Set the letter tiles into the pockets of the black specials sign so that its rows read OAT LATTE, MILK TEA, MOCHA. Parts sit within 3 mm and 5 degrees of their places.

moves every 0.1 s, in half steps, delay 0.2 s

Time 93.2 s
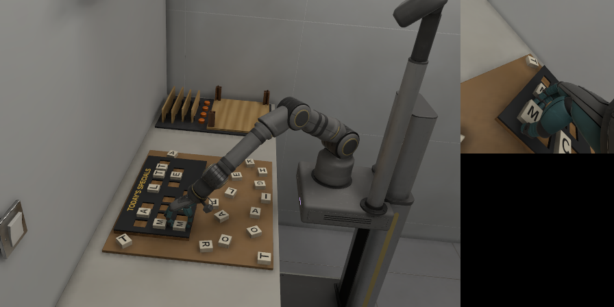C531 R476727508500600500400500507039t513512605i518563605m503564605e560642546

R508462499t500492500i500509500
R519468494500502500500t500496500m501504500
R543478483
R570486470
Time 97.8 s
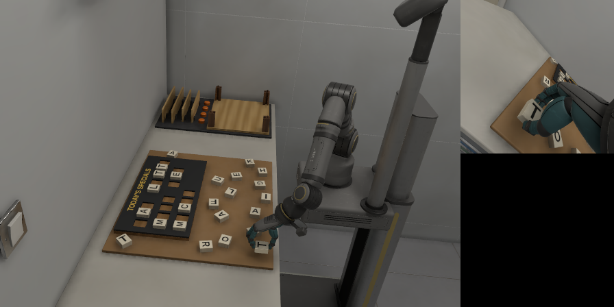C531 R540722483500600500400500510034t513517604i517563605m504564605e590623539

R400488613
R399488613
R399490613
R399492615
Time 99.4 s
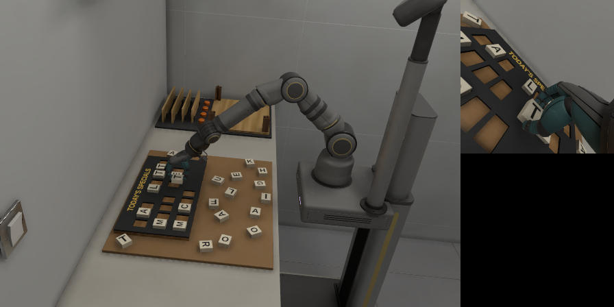C531 R467719563500600500400500507034t513517604i517563605m504564605e560633575

R497524503
R500520500
R501516502
R501508502
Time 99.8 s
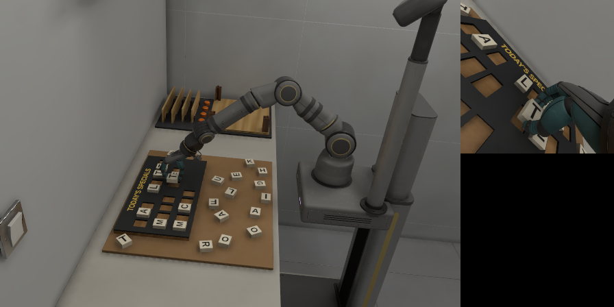C531 R463723567500600500400500507034t513517604i517563605m504564605e557637577

hold
hold
hold
hold
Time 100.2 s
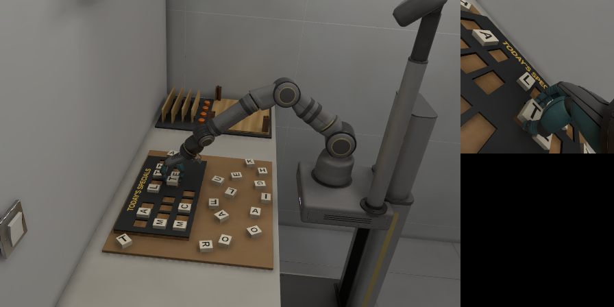C531 R464725567500600500400500507034t513517604i517563605m504564605e556638577

hold
Rt501528491
R502498499
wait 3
R501502502
R503504501
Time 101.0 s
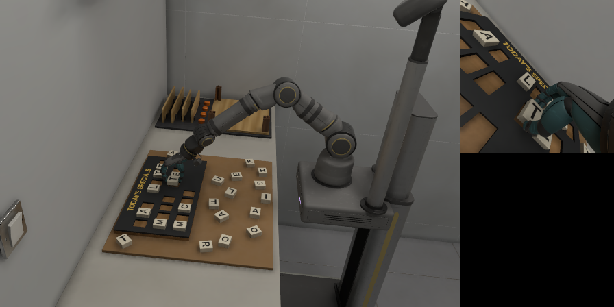C531 R464725566500600500400500507034t512517604i517563605m504564605e557638577

R504506500
R502506499
R502508499
R500508500
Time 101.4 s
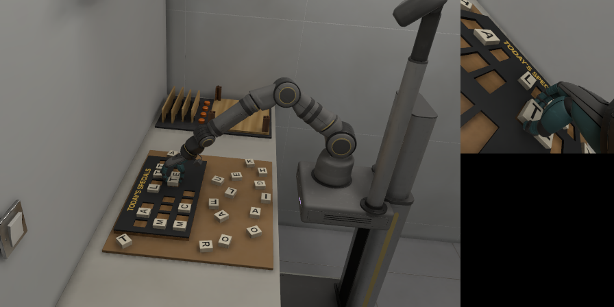C531 R464726566500600500400500507034t512517604i517563605m504564605e557638577

R501508502
hold
hold
Rt502522494i500485497m500492498
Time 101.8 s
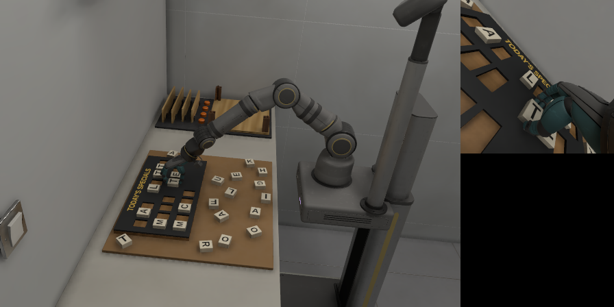C531 R464728566500600500400500507034t512517604i517563605m504564605e556638576

R501502502t501508499i500495500m500497500
Rt500499500i500501500m500501500
Rt500499500i500501500m500501500
R500498500t500499500i500502500m500502500
R500492500t500498500i500502500m500502500
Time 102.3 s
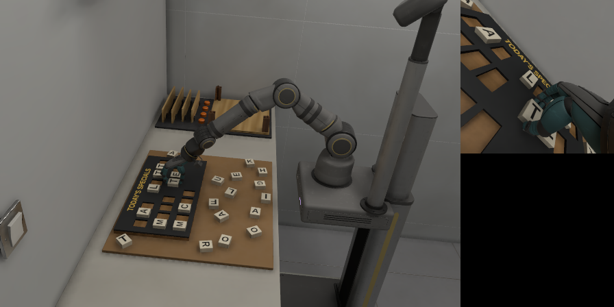C531 R464727566500600500400500507036t512515605i517564605m504564605e556638576

R500478500t500493500i500506500m500506500
R501466502t500488500i500511500m500511500
R508462499500504500500t500488500i500512500m500512500
R520470492500512500500i500507500m500507500
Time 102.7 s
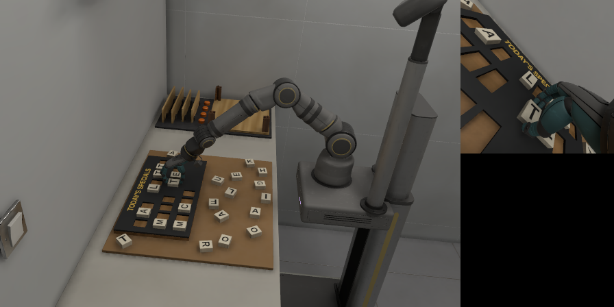C531 R464726566500600500400500507042t512513605i518567605m504567605e557638576

R549480476500532500500e534460444
R580488462500550500500t501499500
R609486448500570500500
R626484444500584500500
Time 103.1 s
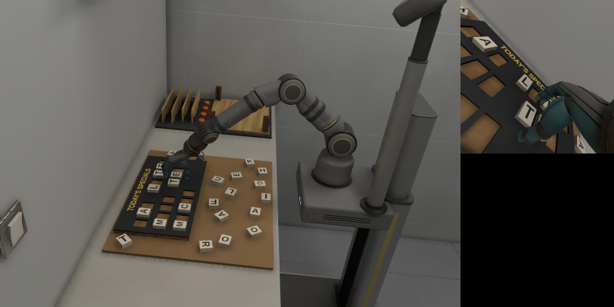C531 R468721565500600500401500516064t512501605i518578605m503578605e561632572

R636484442500590500500
R640490440502592499500
R641498438502592499500
R641504438501592497500
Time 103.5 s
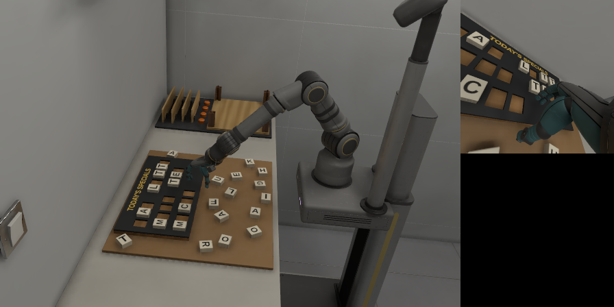C531 R490718554500600499420500561064t513501605i518578605m503578605e574624555

R641510438501592497500
R637516439501590497500
R622522445501580497500
R603526455500566496500
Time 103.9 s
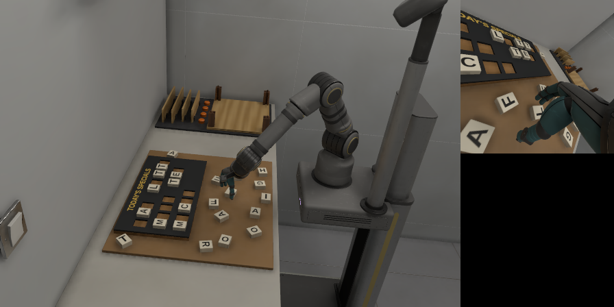C531 R517718543499600499468500595064t513501605i518578605m503578605e582622548

R570528470500546496500
R538528483499526498500
R514524492499512498500
R504518499
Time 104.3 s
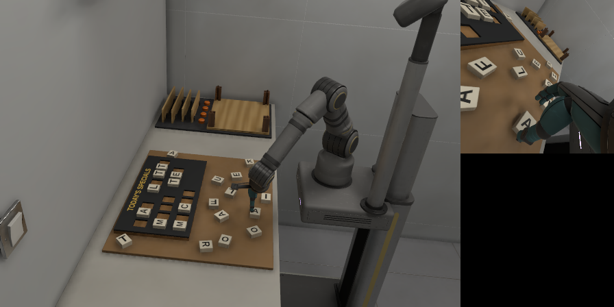C531 R536723534499600500511500599064t513501605i518578605m503578605e583624542

R501510502
hold
hold
hold
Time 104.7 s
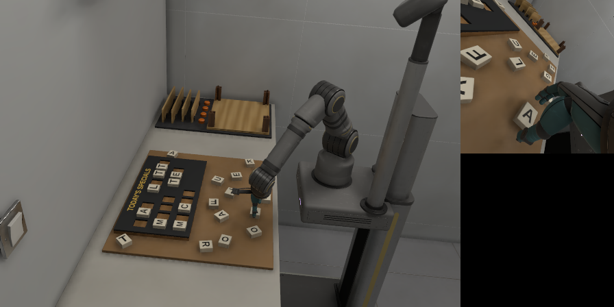C531 R538727533500600500517500599064t513501605i518578605m503578605e582625541

R499512503500498500500t500502500i500498500m500497500
R501524504t500508500i500492500m500492500e488508496
R501524502t500511500i500489500m500488500
R499514503t500511500i500489500m500488500
Rt500510500i500489500m500488500
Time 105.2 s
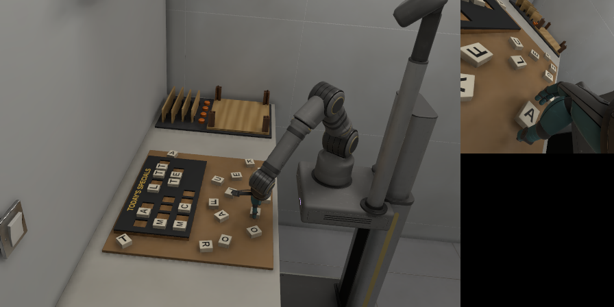C531 R538729533500600500516500599059t513503605i518575605m503575605e581626540

Rt500510500i500495500m500495500
R501490502t500498500i500494500
R501480502t500504499i500496499m500498499
R497466503500498500500t501516497i500489498m500494498
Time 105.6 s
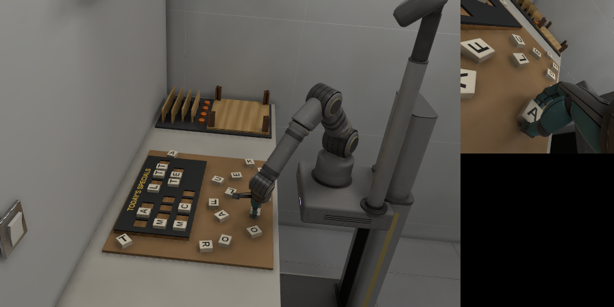C531 R538731533500600500516500599037t513513605i518563606m503563606e580627540

R492456507500494500500t502529492i500484495m500491497
R476452520500484500500t502530491i499483495m500491497
R458454536500472500500t503530491i499480494m500488497
R433466554500456500500
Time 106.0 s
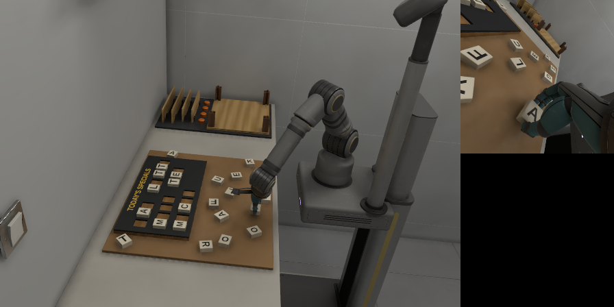C531 R538725534500600500514500599035t513514605i518561605m503562605e582624542

R413476569500444500500
R400482578500436500500
R396484584500432500500
R392488586500430500500
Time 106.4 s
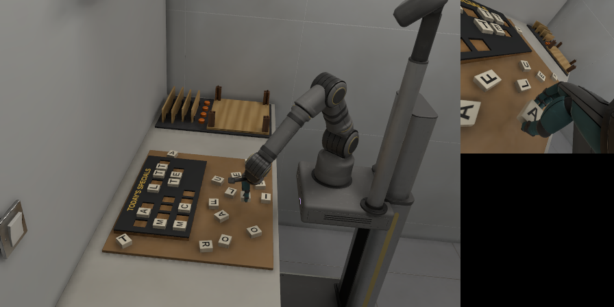C531 R527719542500600500489500599034t513515605i517561605m503561605e583621548

R392492586501428502500
R394496585499428503500
R394500585499428503500t501528491i500481495
R392506586499430503500
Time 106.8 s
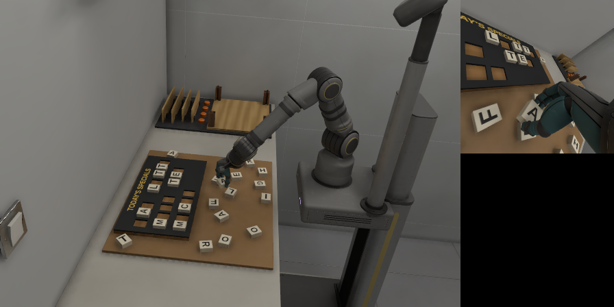C531 R507716557501600500447500585034t514515605i517561605m503561605e581620554

R391510584500430500500
R393512583500430500500
R395512582499430503500
R407510575499438503500
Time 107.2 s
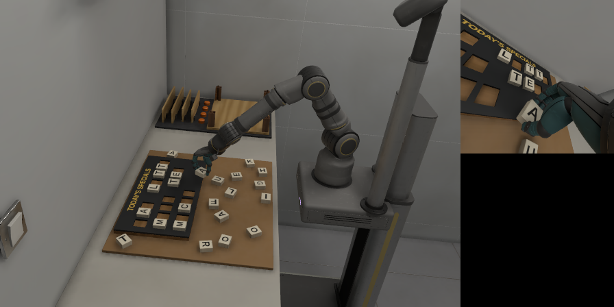C531 R487717573501600500415501553034t513514604i518561605m503561605e573623563

R422506563497450503500
R449508544497466503500
R469514525497482503500
R487520510499492503500
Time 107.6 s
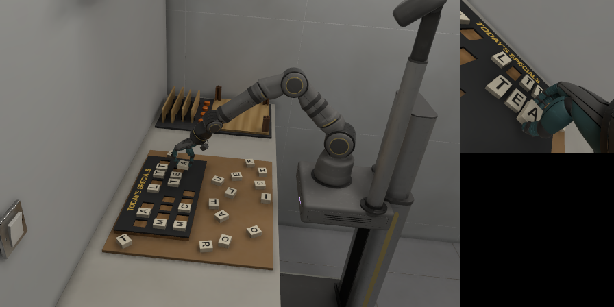C531 R470720586502600501401502515034t513514604i518561605m503561605e563632585

R494524502
R500522500
R500516500
hold
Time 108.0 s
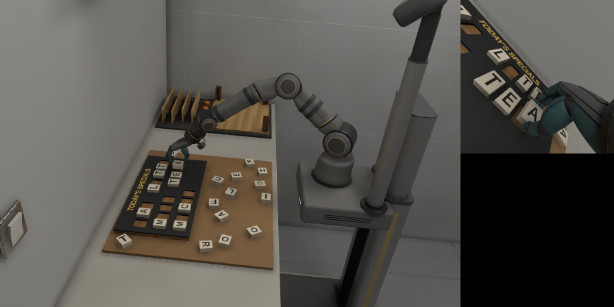C531 R465723589500600500400500507034t513514604i518561605m503561605e560638591

hold
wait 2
R500502500
R500504500
R500508500t502527492i499482495m501489497
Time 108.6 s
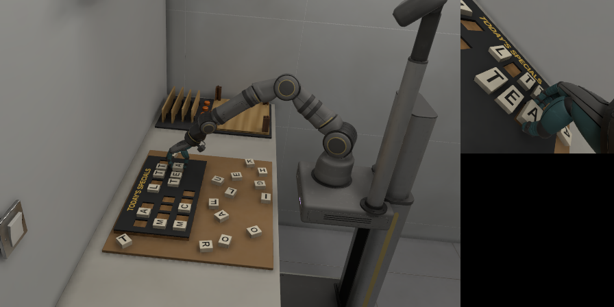C531 R465725589500600500400500507034t513514604i518561605m503561605e559638591

R500510500
R500510500
R500508500500498500500
hold
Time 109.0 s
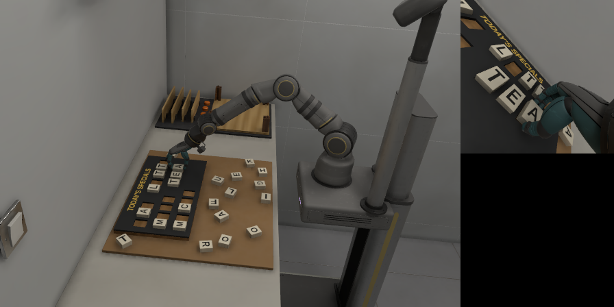C531 R465727589500600500400500507034t513514604i517561605m503561605e559639591

R500502500
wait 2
R500504500t502525494i500484496m500491497
R501506502t501512498i500493499m500496499
Rt500499500i500501500m500501500
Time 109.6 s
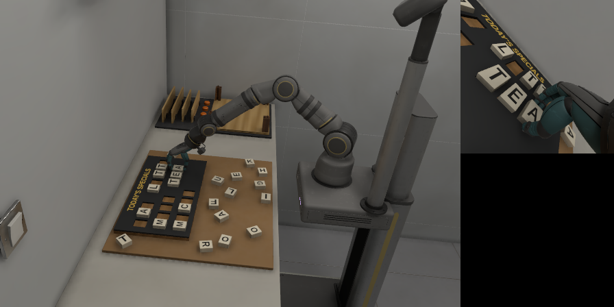C531 R465727589500600500400500506034t513514604i517561605m504561605e559640591

R501504502
R500500500t500499500i500502500m500502500
R500494500t500499500i500502500m500502500
R500480500t500497500i500504500m500504500
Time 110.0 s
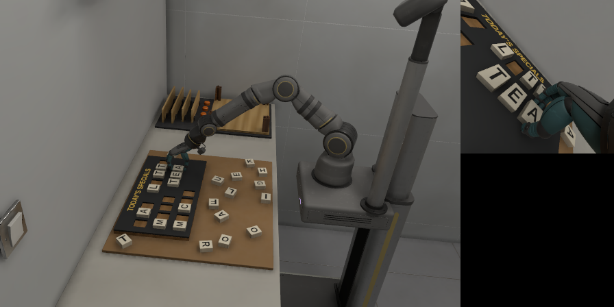C531 R465728589500600500400500506037t513512604i517562605m503562605e559640591

R503466501t500492500i500510500m500510500
R509462501498500501500t500488500i500514500m500514500
R520468501498498501500t500491500i500511500m500511500
R545478499496494500500
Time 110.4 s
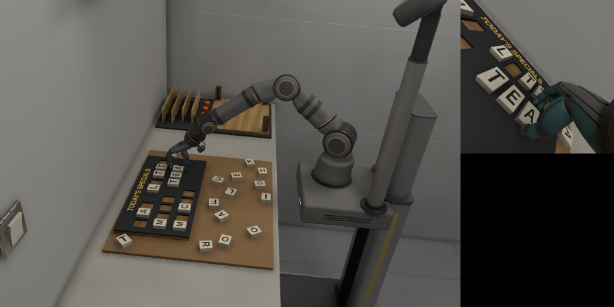C531 R465724589500600500400500506045t513509605i517567605m503567605e560638591

R573486499494490500500t500499500
R603490498491486499500
R619490496489484500500
R628494497488482498500
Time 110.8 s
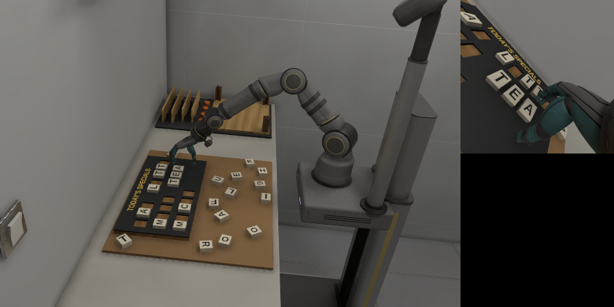C531 R473720589500600498400500503064t513500605i518577605m503577605e566632594

R630498496487482499500
R630506498486482497500
R628512497488482496500
R613518496490484497500
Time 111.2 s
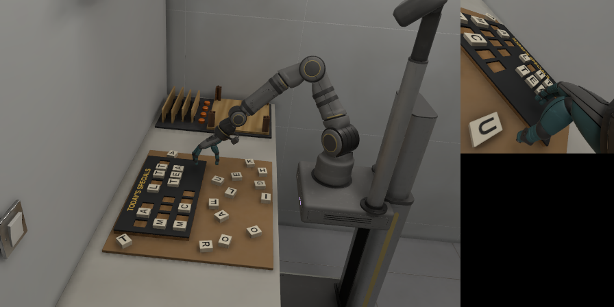C531 R496719588500600491400499492064t513501605i518577605m503577605e584625603

R593524496490486497500
R561526497493490498500
R533526498495494498500
R513522499
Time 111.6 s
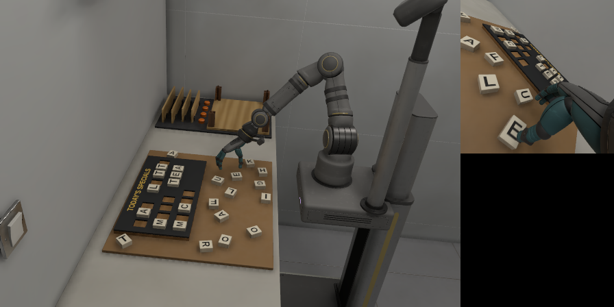C531 R518722587502599485402500482064t513501605i518577605m503577605e601626612

R502516499
R500508500
hold
hold
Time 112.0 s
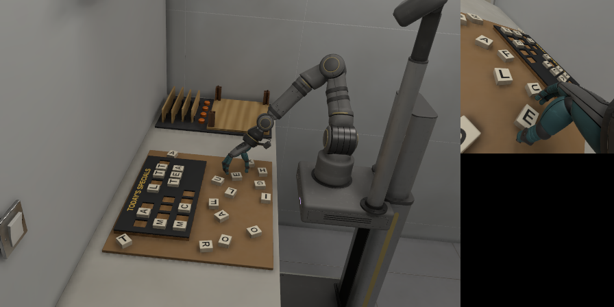C531 R522726587504598483402500479064t513501605i518577605m503577605e603628616

R498500501
hold
R498502501t500502500i500498500m500497500
R501514502t500508500i500492500m500492500
R501524502t500512500i500489500m500488500
R501524502t500511500i500489500m500488500
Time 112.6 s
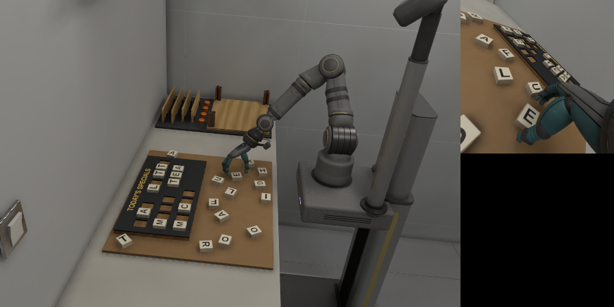C531 R522727587504598483402500480062t513501605i517576605m503576605e602628616

R498514501t500511500i500488500m500488500
Rt500510500i500495500m500495500
Rt500498500i500495500m500499500
R500492500t501508499i500494499m500497499
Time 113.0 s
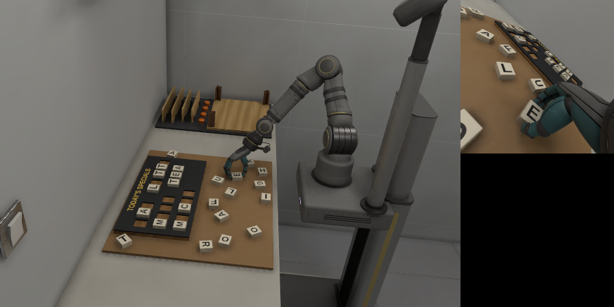C531 R522730587504598483402500479038t513513605i517564606m503564606e600630617

R498482501t501520495i500486496m500492497
R496466501t502530491i500482495m500490497
R490456502
R468452506500504500500t503530491i499480495m500488497e509494494
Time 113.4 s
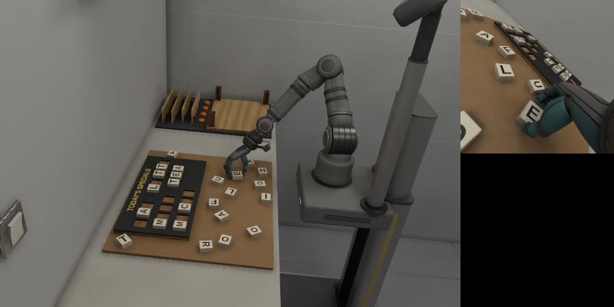C531 R522728587504598483402500480035t513514605i518561605m503562605e601629616

R441456513500506500500i499480494e483500496
R407464520500510500500
R379474526500512500500
R363482528500516500500t502528492i499481495m501489497
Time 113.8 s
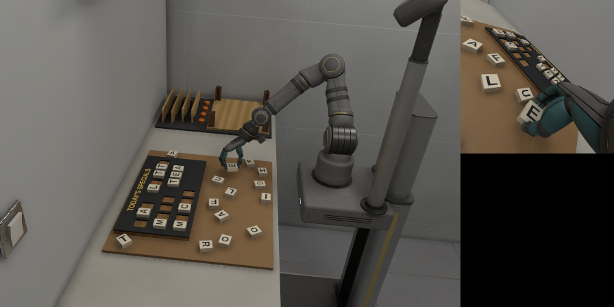C531 R515720589503598483402500482034t513515605i518561605m503561605e602628615

R357488531501516502500
R355494531501516502500t502526493i499483495m501490497
R354502532501516502500t502525493
R354508532501516502500t502524494i499484496
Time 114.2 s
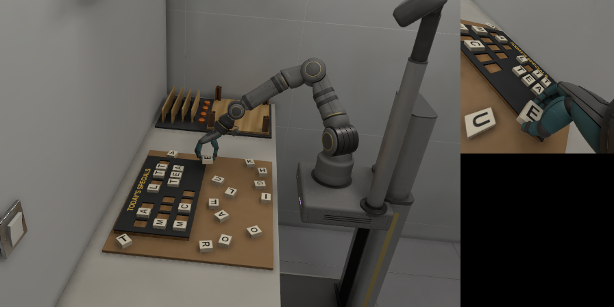C531 R490717594502598482400501491034t513514605i518561606m504561606e585632613

R357512531501516502500m500491497
R373514527503516501500i500485496
R397514522503514501500
R430516515
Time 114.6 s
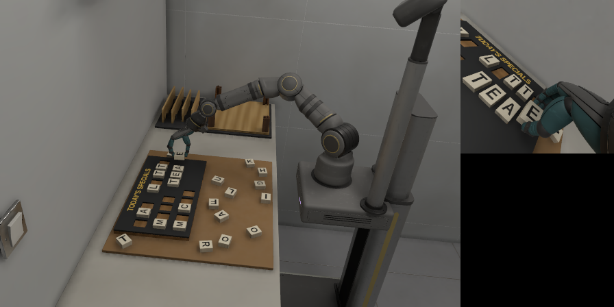C531 R463718600501598482400501501034t513514605i517561605m504561605e566646609

R462520508
R485524506501502502500
R495524504
R499520503
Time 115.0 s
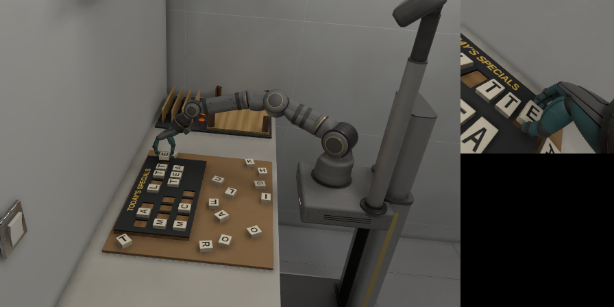C531 R451721602500598482400501506034t513514605i518561605m504561605e554660602

R500516500
hold
hold
hold
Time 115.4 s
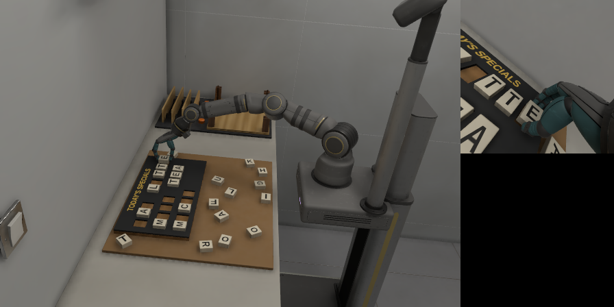C531 R450725602499598482400500507034t513514605i518561605m504561605e553662602

R501500502
R501502502
R501504502
R498506501
R500508500
R500508500
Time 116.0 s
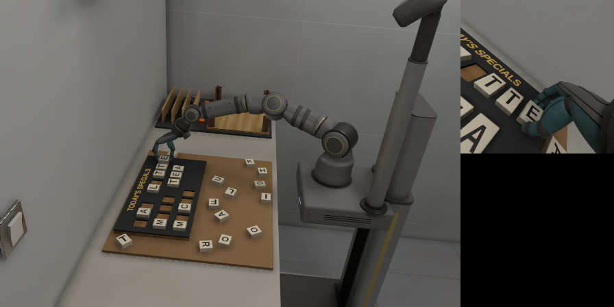C531 R450726602499598483400500507034t513514605i518561605m504561605e553663602

R502508499t502525493i499484495
hold
R500504500
Rt503529491i499482495m500490497
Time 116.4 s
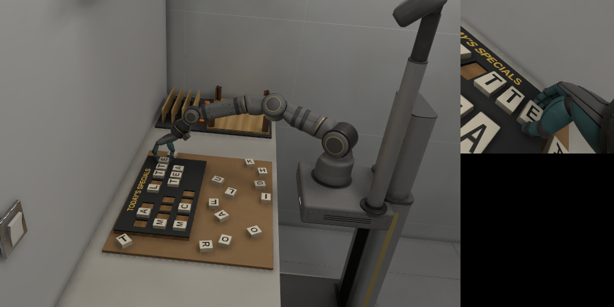C531 R450727602499598483400500507034t513514605i518561605m504561605e553664602

Rt503531491i499481495
Rm500490497
Rt502524494i500486496m500492498
R501506502t501508499i500495499m500497500
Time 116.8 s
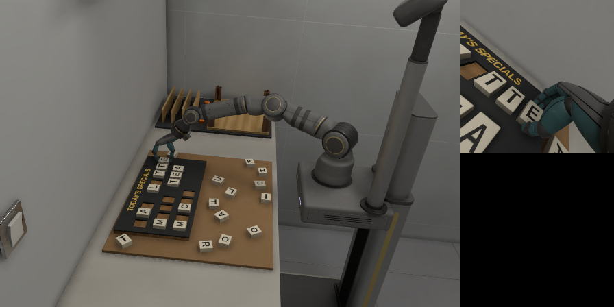C531 R450727602499598483400500506034t513514605i517560605m503561605e553664602

R501508502t500499500i500501500m500501500
Rt500499500i500501500m500502500
R501506502t500499500i500502500m500503500
R501500502t500499500i500503500m500504501
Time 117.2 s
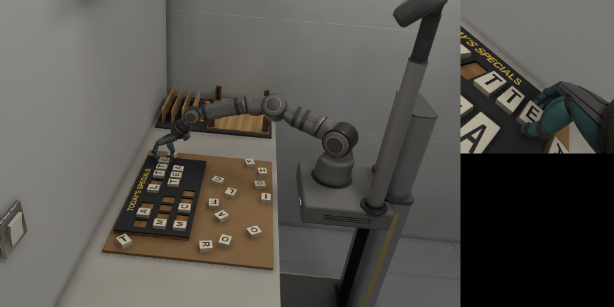C531 R450727602498598483400500506037t513511605i518561605m504561604e553664602

R500494500t500496500i500506500m500508501
R500480500t500491499i500511500m500515501
R502466499t500493500i500510500m500514501
R505460507502504499500t500496500m500507500
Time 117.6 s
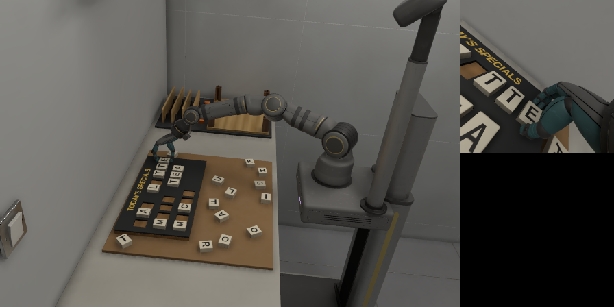C531 R450727602499598483400500507041t513510605i518564605m504564605e553664602

R507466519504508500500m500501500e513476510
R514478542513516499500e513470510
R522492562516524498500t500501500e515464505
R527506573520528496500
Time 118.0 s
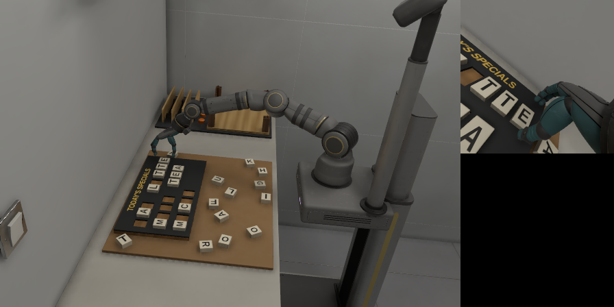C531 R451721604499599485400500510059t513503605i518574605m504576605e554660602

R524520572519528494500
R517526554516520496500
R511528532509512496500
R506524515
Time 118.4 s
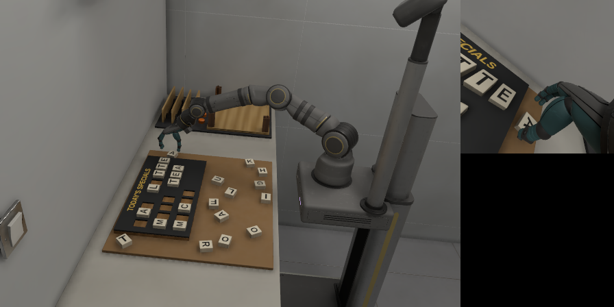C531 R455722618499600497404500527058t513504605i518574605m504575605e556654602

R502518506502502499500
hold
hold
hold
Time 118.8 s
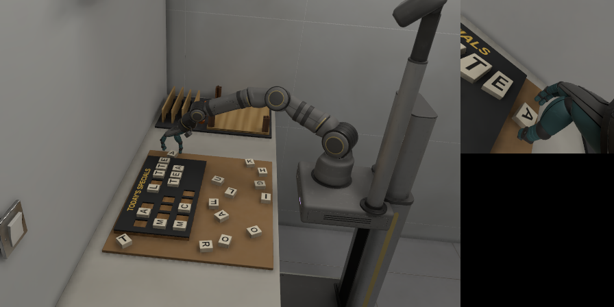C531 R456727621500600500405500530058t513504605i518574605m504575605e555655602

R502512499t500503500i500497500m500497500
R504524499t500508500i500492500m500492500
R502524499t500512500i500488500m500488500
R500514500t500511500i500488500m500488500
Rt500511500i500488500m500488500
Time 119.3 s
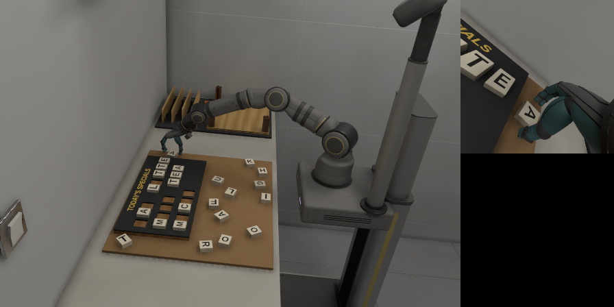C531 R456729621500600500405500530053t513506605i518571605m504572605e555656602

Rt500509500i500494500m500495500
R502490499t500498500i500499500m500497500
R502480499500498500500t500509498i500493498m500497499
R501466497t501521494i500485496m500493497
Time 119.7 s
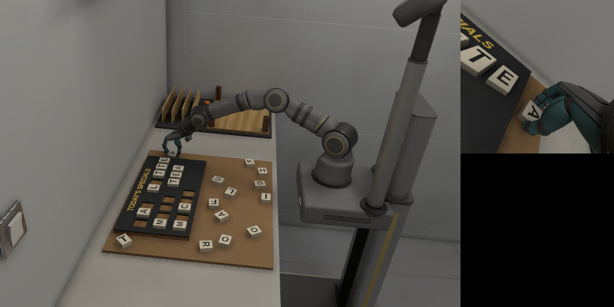C531 R456731620500600500405500530031t513516605i518560606m504560606e555657602

R503456492500492500500t503530489i499481493m500491496
R510452470500478500500t503529490
R517454446500458500500t503529490i499480493m500489497
R528464414500434500500i500479493
